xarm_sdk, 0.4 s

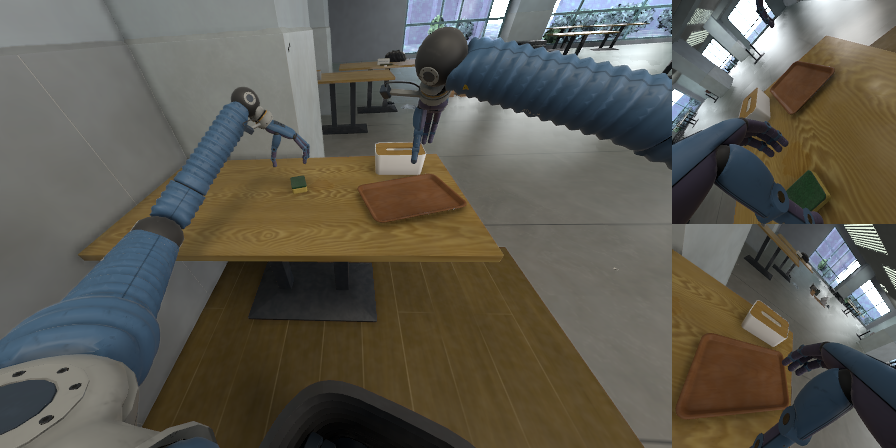R 779 77 267, 0 0 -100, 100 0 0, 116, tips 15 -27 139, 23 111 142, 6 111 142, -11 111 137. L 804 532 156, 0 0 -100, -55 83 0, 97, tips 15 15 141, 23 -98 142, 6 -98 142, -11 -98 138. Camera 143 39 533, 68 32 -66, 39 -92 -6
right.set_servo_cartesian([778.9, 76.5, 267.0, -179.9, 0.1, 90.0])
right.set_gripper_position(850)
right.move_thumb(15.0, -27.0, 138.7)
right.move_index(23.0, 110.7, 142.2)
right.move_middle(6.1, 110.9, 142.1)
right.move_ring(-10.6, 111.5, 137.5)
left.set_servo_cartesian([804.2, 532.5, 155.7, -179.9, -0.1, -146.6])
left.set_gripper_position(713)
left.move_thumb(15.3, 14.7, 141.3)
left.move_index(22.6, -97.5, 142.3)
left.move_middle(6.1, -98.1, 142.0)
left.move_ring(-10.7, -98.4, 137.7)

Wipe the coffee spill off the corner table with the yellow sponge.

finish()
